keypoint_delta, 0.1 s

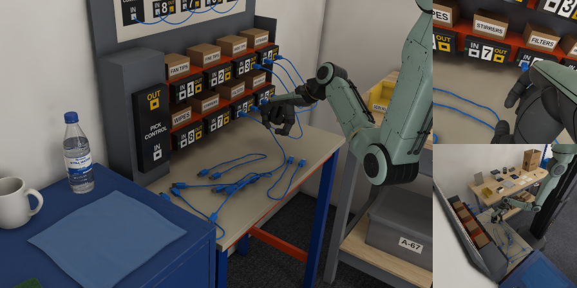R 191 603 1182, -28 95 -17, -55 -1 83, 13, tips 22 33 129, 24 78 130, 8 53 89, -14 49 79. Base. Camera 714, 1 48 88, 100 -2 0

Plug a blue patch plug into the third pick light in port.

R510500490486500514499500511t500503499i499499499m500499500r500500500
